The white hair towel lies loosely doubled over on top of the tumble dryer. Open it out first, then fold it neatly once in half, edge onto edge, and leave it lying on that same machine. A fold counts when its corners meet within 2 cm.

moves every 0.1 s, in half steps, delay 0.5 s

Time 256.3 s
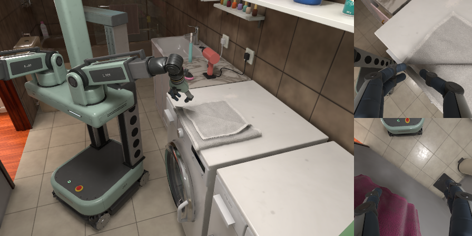C534 R291639405500600500583500444126t500425646i512574647m488574647e296583429 L511633493517588545584511447031t500524644i512477646m488477646e479586477

L509482473
L503490488
hold
hold
hold
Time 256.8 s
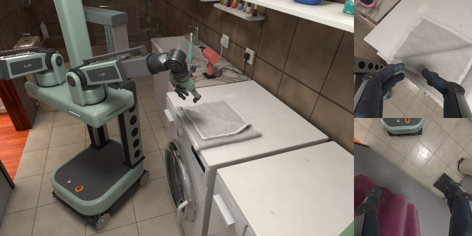C534 R291639405500600500583500444126t500425646i512574647m488574647e296583429 L517623478526586543576509436034t500526646i512475646m488475646e481579465

L497498500500506500500t500501500i500499500m500499500
L496498495500512500500
L494500492500520500500
L493500488499528498500
L492502486499536498500
L490502485499540498500
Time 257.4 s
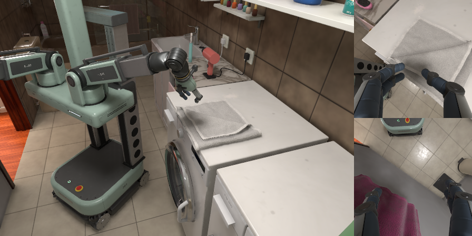C534 R291639405500600500583500444126t500425646i512574647m488574647e296583429 L518622475528586543575509434034t500526646i512475646m488475646e482578462

L490502485499544498500
L489502483499546498500
L491502482499546498500
L491502482499546498500
L491502482499546498500
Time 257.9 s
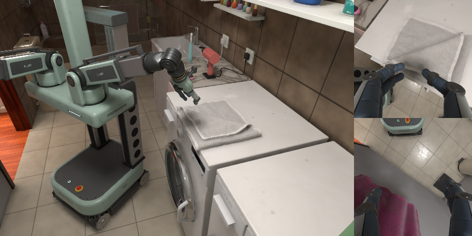C534 R291639405500600500583500444126t500425646i512574647m488574647e296583429 L518623473535586537562508422036t500527646i512474646m488474646e477578464

L489502483499546498500
L489504483499546498500
L491504482499546498500
L492504483499546498500
L492502483499546498500
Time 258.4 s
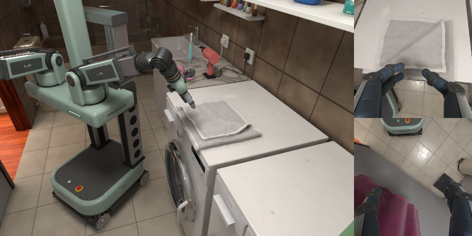C534 R291639405500600500583500444126t500425646i512574647m488574647e296583429 L516624469546586523533507406036t500527646i512474646m488474646e470580468

L492502483499546498500
L491502482502546499500
L492502483502546499500
L492502483499546498500
L492502483499546498500
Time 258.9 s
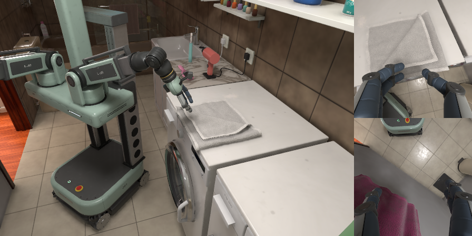C534 R291639405500600500583500444126t500425646i512574647m488574647e296583429 L515625465551586505500507400036t500527646i512474646m488474646e464581474

L491502482499546498500
L492502483499546498500
L494504482499546498500
L494504482499546498500
L494504482500546500500
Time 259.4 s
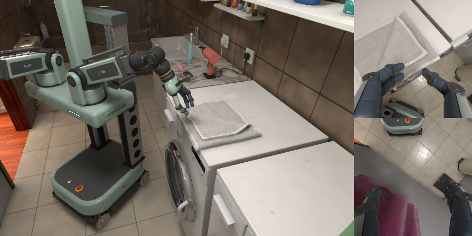C534 R291639405500600500583500444126t500425646i512574647m488574647e296583429 L513626460551585488466507406036t500527646i512474646m488474646e462583479

L494502482500546500500
L494502482500544500500
L493502485499542498500
L495502487499538498500
L496500488497530500500
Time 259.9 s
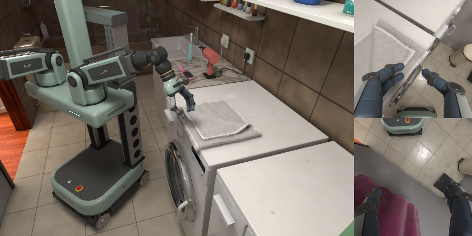C534 R291639405500600500583500444126t500425646i512574647m488574647e296583429 L512627456545585471437507423036t500527646i512474646m488474646e463584484

L495500491498522501500
hold
hold
hold
hold
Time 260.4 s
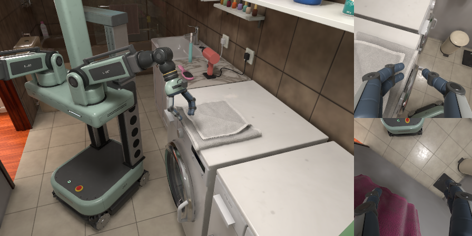C534 R291639405500600500583500444126t500425646i512574647m488574647e296583429 L511628452534584459416507446036t500527646i512474646m488474646e468585487

L509504498500502497500
L519510498499502496500
L536522497498504494500
L550530496497506492500
L565540495495508491500
L572544495494510489500
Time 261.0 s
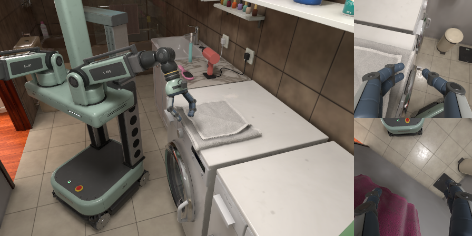C534 R291639405500600500583500444126t500425646i512574647m488574647e296583429 L510628451531584456413506452036t500527646i512474646m488474646e470585488

L573544496493508488500
L566540497494508489500
L553532497495506491500
L539522498497504492500
L522512498
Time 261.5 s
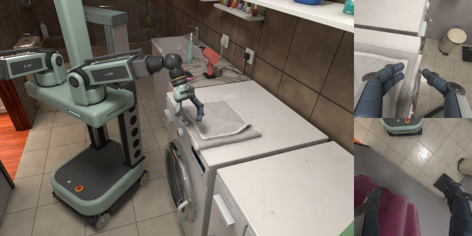C534 R291639405500600500583500444126t500425646i512574647m488574647e296583429 L520634450533582453411510455036t500527646i512474646m488474646e476590488

hold
hold
hold
hold
hold
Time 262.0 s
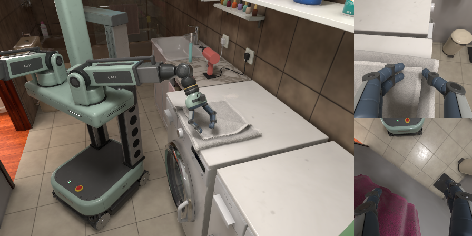C534 R291639405500600500583500444126t500425646i512574647m488574647e296583429 L532642449535578448410514460036t500527646i512474646m488474646e487598489

hold
L497496500
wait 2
L495502497499502498500
L492510493
L490518490497504500500
L490524490496504498500
L491526492
L492526493496502498500
L493524495
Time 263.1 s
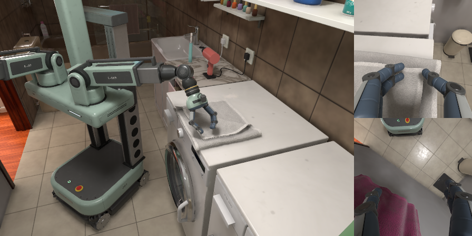C534 R291639405500600500583500444126t500425646i512574647m488574647e296583429 L533643449536577447410515460036t500527646i512474646m488474646e487600489

L496520498
L497514500
L497508500
hold
L498500501
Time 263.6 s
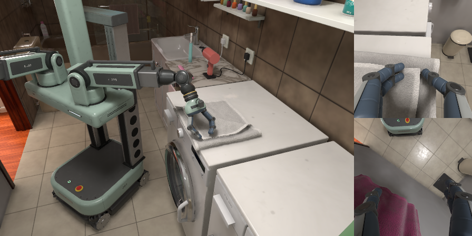C534 R291639405500600500583500444126t500425646i512574647m488574647e296583429 L531648447535576445409514461036t500527646i512474646m488474646e486604489

hold
hold
hold
Lt500495500i500504500m500505500
L499496498
Lt500495500
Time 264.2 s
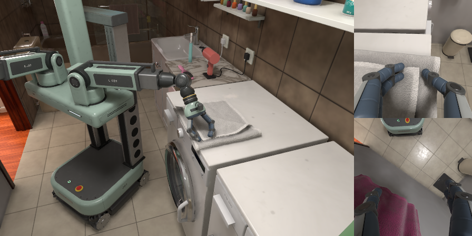C534 R291639405500600500583500444126t500425646i512574647m488574647e296583429 L531651447535575445409514461036t500527646i512474646m488474646e486607489

Lt500495500i500504500m500505500
Lt500495500i500504500m500505500
Lt500495500i500504500m500505500
Lt500495500i500504500m500505500
Lt500495500i500504501m500506500
Lt500495500i500504501m500506500
Lt500495500i500504500m500506499
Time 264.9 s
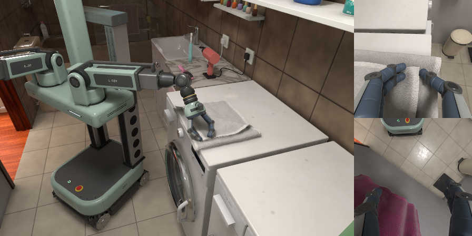C534 R291639405500600500583500444126t500425646i512574647m488574647e296583429 L531651447535575445409515461025t500521646i512479646m488478647e486607489

Lt500495500i500506500m500507500
Lt500495500i500506500
Lt500495500i500505500m500506500
Lt500495500i500506500m500507499
Lt500495500i500506500m500508499
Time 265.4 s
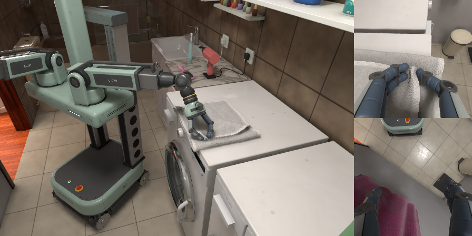C534 R291639405500600500583500444126t500425646i512574647m488574647e296583429 L531651447535575445409515461013t500514646i512484647m488484647e486607489

Lt500494500i500506500m500508499
Lt500498499i500507499m500503499
Lt500495498i500504498m500505498
Lt500483491i500514493m500516493
Lt500471483i500522488m500525488
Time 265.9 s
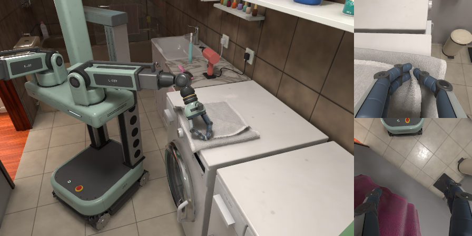C534 R291639405500600500583500444126t500425646i512574647m488574647e296583429 L531651447535575445409515461002t500508646i512490647m488489648e486607489

Lt500465476i500529483m500531483
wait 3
L498492501
L499484506
L501474507
L503466510
L503460510
L504458512
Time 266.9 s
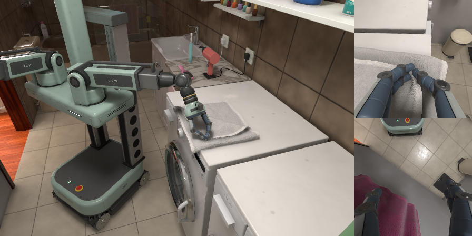C534 R291639405500600500583500444126t500425646i512574647m488574647e296583429 L531651447535575445409515461000t500505646i512495647m488491648e486607489

L503464510
L502472509
L501482504
L498490501
hold
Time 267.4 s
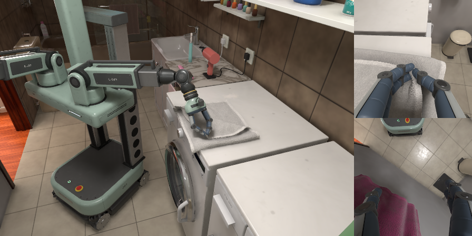C534 R291639405500600500583500444126t500425646i512574647m488574647e296583429 L532646448535575445409515461000t500505646i512495647m488491648e486603490

hold
hold
L499494506500496500500
L503488513500490500500
L507480522500480500500
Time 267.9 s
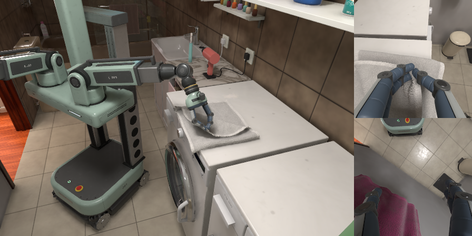C534 R291639405500600500583500444126t500425646i512574647m488574647e296583429 L532641450535576445409514461000t500505646i512495647m488491648e487599491

L509474531500472500500
L511468537498464501500
L513464543500460500500
L516462546500456500500
L517462548500456500500
L518466549500454500500
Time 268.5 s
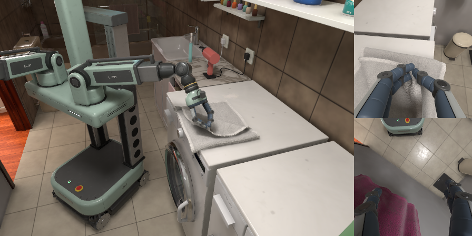C534 R291639405500600500583500444126t500425646i512574647m488574647e296583429 L533639452539576447412514455000t500505646i512495647m488491648e486598491

L518468549502454499500
L520472548502454499500
L520474548502454499500
L521476550502454499500
L521478550502454499500
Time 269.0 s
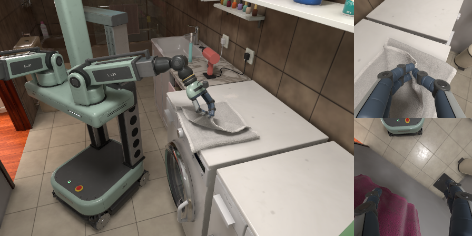C534 R291639405500600500583500444126t500425646i512574647m488574647e296583429 L537632462552576461429514431000t500505646i512495647m488491648e482593493

L521480550502454496500
L523484548502454496500i500526485
L523488548501454494500
L523492548502456493500
L523496548502456493500
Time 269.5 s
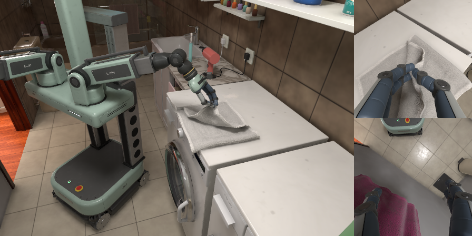C534 R291639405500600500583500444126t500425646i512574647m488574647e296583429 L542627473563576481456514411000t500505646i512496647m488491648e480588492

L524500547501456492500
L524502547503454490500
L525504549503454490500
L525508549504456489500
L525512552506456488500
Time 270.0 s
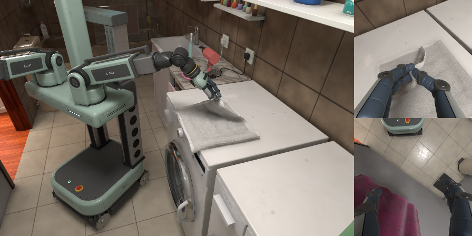C534 R291639405500600500583500444126t500425646i512574647m488574647e296583429 L547625484568574504487516402000t500505645i512496647m488491648e483587490

L526520553507458487500
L528528555510458484500
L528536555512460483500
L529540553514462482500
L528544549513466485500
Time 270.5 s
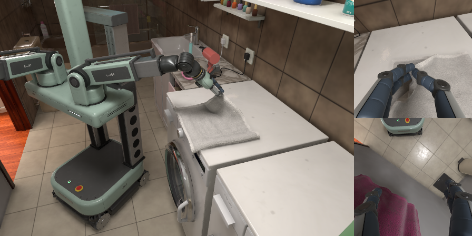C534 R291639405500600500583500444126t500425646i512574647m488574647e296583429 L553626494567569527521518404000t500505645i512496647m488491648e488589487

L529546546513470485500
L524546540513474487500
L520544532511478489500
L514534525509484493500
L510524515508490494500
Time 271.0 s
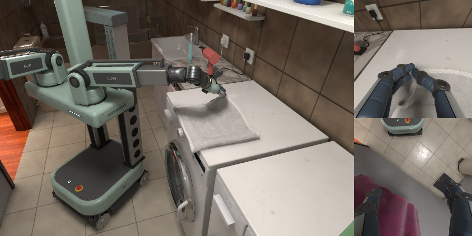C534 R291639405500600500583500444126t500425646i512574647m488574647e296583429 L559633507563558551550521416000t500505645i512496647m488491648e496599484

L505514509505494496500
hold
hold
hold
hold
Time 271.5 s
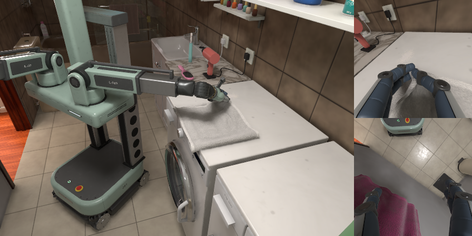C534 R291639405500600500583500444126t500425646i512574647m488574647e296583429 L564642514557548566565522427000t500504645i512496647m488491648e504612482

L500502503
L502506506500498500500
L505514509502496499500
L506520511502494496500
L507522512502494496500
L504522512502494496500
L503518510
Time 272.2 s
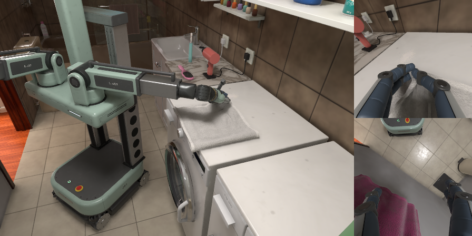C534 R291639405500600500583500444126t500425646i512574647m488574647e296583429 L564644515557547568566523429000t500504645i512496647m488491648e506615482

L501514507502498499500
L501506504
hold
hold
hold
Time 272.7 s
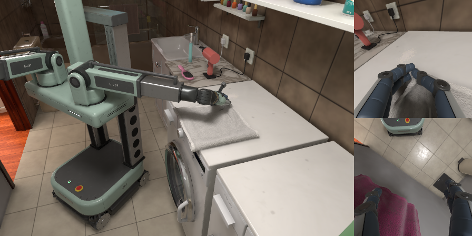C534 R291639405500600500583500444126t500425646i512574647m488574647e296583429 L566649517555545570569522432000t500504645i512496647m488491648e508621482

L497498502
L497498505502498499500
L497498510
L497498512
L495496514502498499500
L495496514
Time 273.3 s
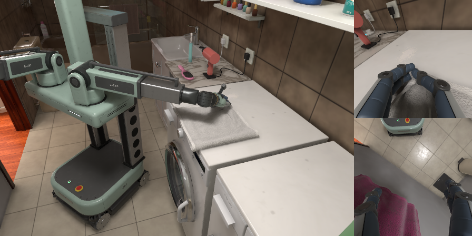C534 R291639405500600500583500444126t500425646i512574647m488574647e296583429 L566650518555544571570523432000t500504645i512496647m488491648e509622483

L496496511500498497500
L495498507500498497500
L497498502
hold
hold
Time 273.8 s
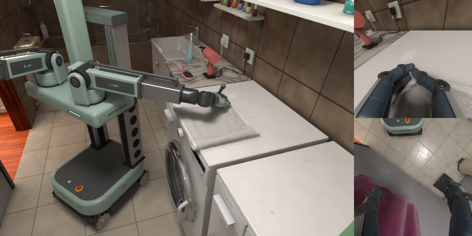C534 R291639405500600500583500444126t500425646i512574647m488574647e296583429 L566651520554543572570523433000t500504645i512496647m488491648e509622484

hold
Lt500469478i500525485m500529483
Lt500480487i500515491m500519489
Lt500503497i500494498m500499496
Lt500521500i500480500m500485498
Lt500524501i500477501m500483499
Lt500524501i500478501m500481500
Lt500510501i500490501m500491501
Lt500502500i500498500m500498500
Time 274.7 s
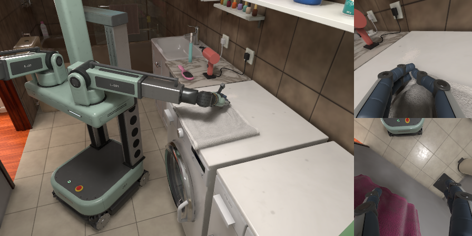C534 R291639405500600500583500444126t500425646i512574647m488574647e296583429 L566651521554542573571522434000t500504645i512496646m488491648e508623485

hold
Lt500488497i500510498m500509498
Lt500479493i500517495m500516495
Lt500480493i500516495m500516495
Lt500507503i500494502m500495502
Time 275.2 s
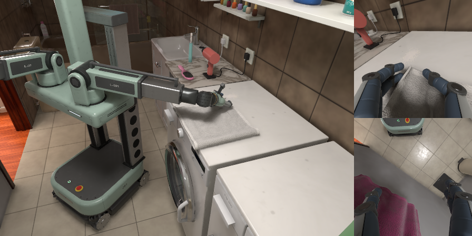C534 R291639405500600500583500444126t500425646i512574647m488574647e296583429 L566651521554542573571522434039t500529645i512473647m488473646e508623485

hold
Li500487504
Li500494501
Lt500503500
L498494501t500503500i500497500m500497500
L498486501
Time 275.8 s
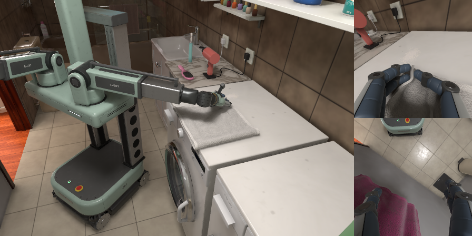C534 R291639405500600500583500444126t500425646i512574647m488574647e296583429 L566651521554542573571522434008t500511640i512487643m488486643e508623485

L497476500
L496462498
L492450493498500501500t500498500i500502500m500502500
L485440484497500502500t500492498i500506499m500506499
L473438473492498503500t500497499i500502499m500502499
